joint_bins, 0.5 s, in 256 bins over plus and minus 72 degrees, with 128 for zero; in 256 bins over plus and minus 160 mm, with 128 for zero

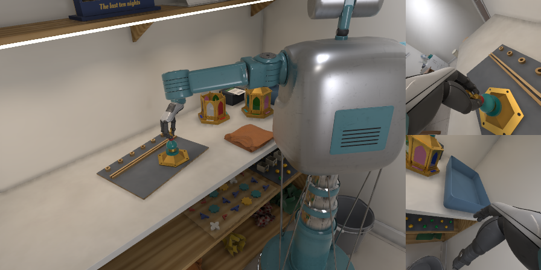R joints 10 26 -5 139 18 -101 23, 399 -253 142, 0 0 -100, 100 0 0, 96, tips 15 -12 123, 21 106 124, 4 106 125. L joints 101 101 -115 109 67 -106 155, 208 599 129, 0 0 -100, 83 -56 0, 10, tips 15 -35 124, 21 -61 125, 4 -59 125. Torso joints 350. Base. Camera -878 512 733, 87 -4 -50, -8 -100 -6

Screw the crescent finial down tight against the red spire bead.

129 128 128 128 128 127 128 255 128 128 128 128 128 128 128 128 128 120 143 132 150 98 144 87 0 128 127 128 128 129 128 129 130 128 126 128 128 128
